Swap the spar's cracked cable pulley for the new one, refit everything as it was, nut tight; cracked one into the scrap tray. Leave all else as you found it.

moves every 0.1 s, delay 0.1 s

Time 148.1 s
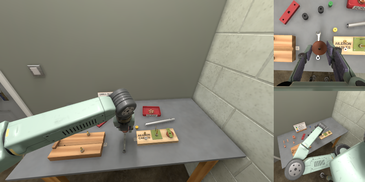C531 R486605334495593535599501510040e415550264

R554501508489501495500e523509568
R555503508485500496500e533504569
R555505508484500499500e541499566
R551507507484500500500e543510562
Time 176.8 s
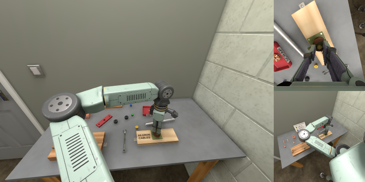C531 R524614340500600500483500401020e440552307

R500500498500446500500e498499498
R501500498500446500500e499503501
R501499498500446500500e500500500
R501500498500445500500e500502501
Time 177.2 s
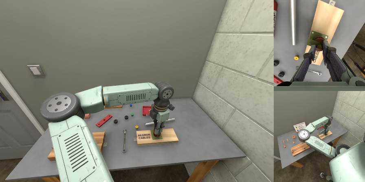C531 R524614339500600500557500418020e440553307

R501500498500445500500e501500500
R502500498500445500500e502498500
R502500499500447500500e502501502
R502500500500447500500e503497501
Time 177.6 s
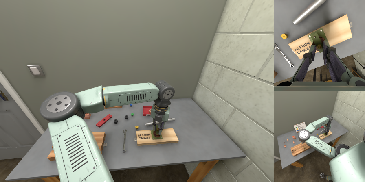C531 R525614339500600500598500483020e440553307

R502500500500446500500e502503503
R502500500500445500500e503501502
R502500501500445500500e502502502
R502500502500447500500e502501502
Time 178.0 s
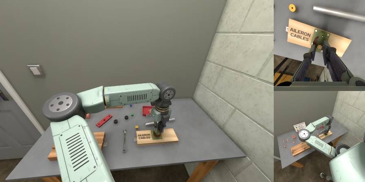C531 R526614339500600500582500557020e441553307

R501500501500459500500
R501500501500474500500
R500500500500488500500
R500500500500496500500
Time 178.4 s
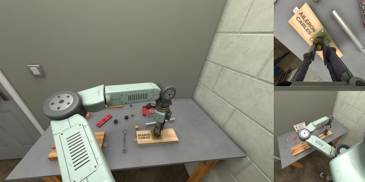C531 R526614339500600500551500586020e441551307

R500500500
R500500500500500500480
hold
hold
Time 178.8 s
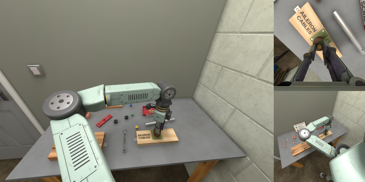C531 R526614339500600500550500586015e441551307

hold
hold
hold
hold
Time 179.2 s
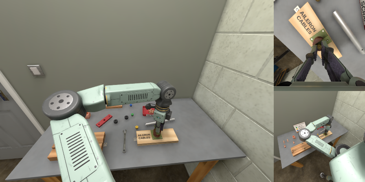C531 R526614339500600500550500586010e441551307

hold
hold
hold
R499500499500522500500
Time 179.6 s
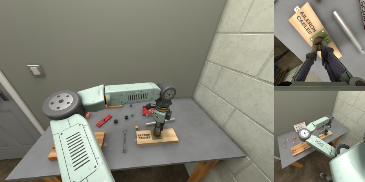C531 R526614339500600500551500586010e441551307

R499500499500545500500
R498500499500555500500e498522507
R498500499500555500500
R498500500500555500500
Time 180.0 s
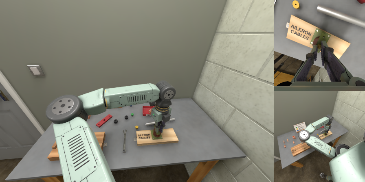C531 R525614339500600500595500532010e440559309

R498500500500555500500
R498500501500557500500
R498500501500556500500e500519505
R498500501500555500500e500509502
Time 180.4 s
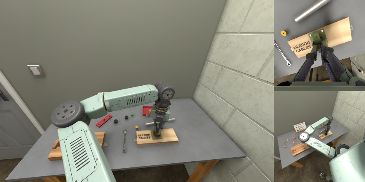C531 R524614339500600500589500454010e440567311

R498500502500555500500e499499499
R499500502500556500500
R499500502500556500500e500500500
R500500502500556500500e500496499
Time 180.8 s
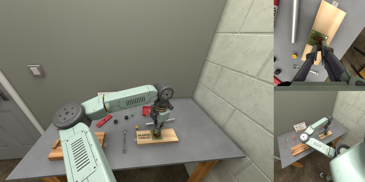C531 R524614339500600500529500404010e439567311

R500500502500556500500
R501500502500556500500e501501501
R501500502500557500500e501497500
R502500502500557500500
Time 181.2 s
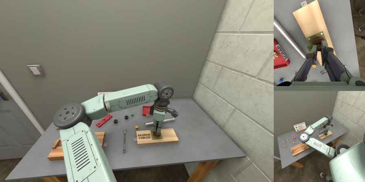C531 R524614340500600500451500413010e440566311

R502500502500555500500e501499501
R502500501500557500500e501496500
R502500501500556500500
R502500500500557500500e502506503
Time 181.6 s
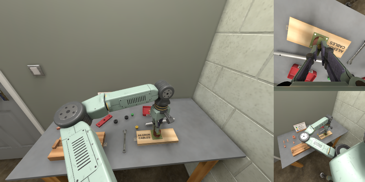C531 R525614341500600500403500475010e440567312

R503500500500556500500e500497500
R503500499500555500500
R502500499500556500500
R502500498499557500500
